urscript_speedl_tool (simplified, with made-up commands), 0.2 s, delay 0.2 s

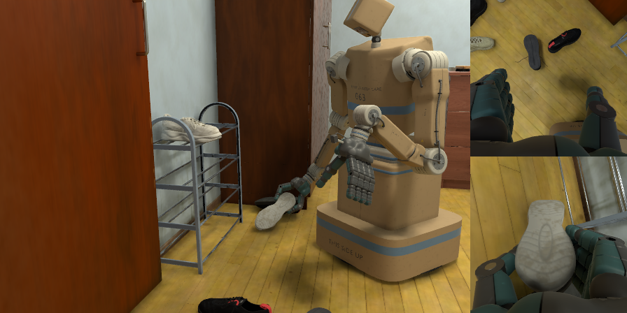R 254 777 2221, -73 65 -21, -66 -62 41, 73, tips 0 -55 180, 43 43 183, 14 44 183, -14 43 183, -43 43 183. L 349 427 1367, -37 91 -21, -49 0 87, 156, tips 0 97 180, 43 -93 183, 14 -93 183, -14 -93 183, -43 -93 183. Camera 894, 0 22 98, 100 2 0

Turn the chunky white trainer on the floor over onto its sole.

right: speedl(in_tool([0.024, 0.118, 0.015, -0.05, 0.11, -1.33]), a=5)
right: rq_move(160)
right: set_thumb([0.000, 0.000, 0.000])
right: set_index([0.000, 0.000, 0.000])
right: set_middle([0.000, 0.000, 0.000])
right: set_ring([0.000, 0.000, 0.000])
right: set_little([0.000, 0.000, 0.000])
left: speedl(in_tool([0.000, 0.000, 0.000, 0.00, 0.00, 0.00]), a=5)
left: rq_move(0)
left: set_thumb([0.000, 0.000, 0.000])
left: set_index([0.000, 0.000, 0.000])
left: set_middle([0.000, 0.000, 0.000])
left: set_ring([0.000, 0.000, 0.000])
left: set_little([0.000, 0.000, 0.000])
